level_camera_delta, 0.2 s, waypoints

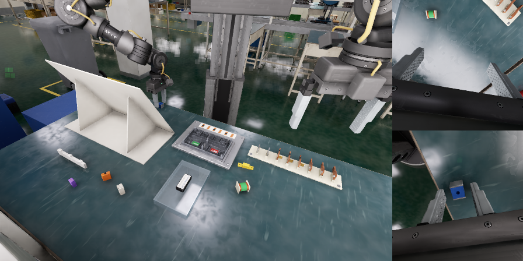R -158 476 806, 0 100 0, -53 0 -85, 44. L 263 216 302, 0 100 0, 100 0 -8, 110. Base. Camera 502, 2 62 78, 100 -3 0

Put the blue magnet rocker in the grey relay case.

R500500501500500500471 L500500500
